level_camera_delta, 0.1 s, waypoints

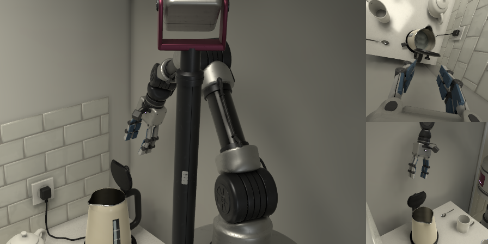R -112 860 1775, -31 94 18, -65 -34 68, 64. Camera 1262, 1 40 91, 100 -4 0

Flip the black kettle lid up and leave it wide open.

done
